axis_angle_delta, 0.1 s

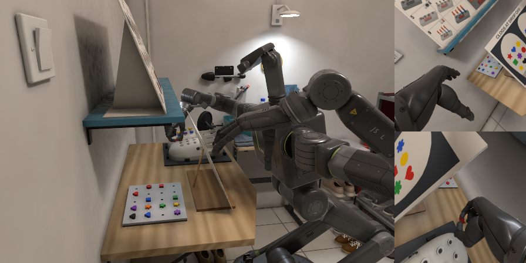R 435 -251 110, 6 5 -100, 80 59 8, 2, tips 18 35 106, 18 59 107, 7 45 66, -10 42 59, -22 40 54. L 353 363 279, 24 -14 -96, -83 48 -28, 96, tips 15 12 123, 21 -106 124, 4 -106 125, -13 -107 122, -28 -104 102. Base. Camera 569 913 514, -19 -94 -29, -98 20 -1

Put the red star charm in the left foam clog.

right position: -1.4 -1.5 0.6; rotation: -0.11 0.18 -0.98 9.7; gripper: 0.1; thumb: 0.0 0.1 0.0; index: 0.0 -0.1 -0.1; middle: 0.0 0.0 0.0; ring: 0.0 0.0 0.0; little: 0.0 0.0 0.0
left position: 0.0 0.0 0.0
base: 0.0 0.0 0.0
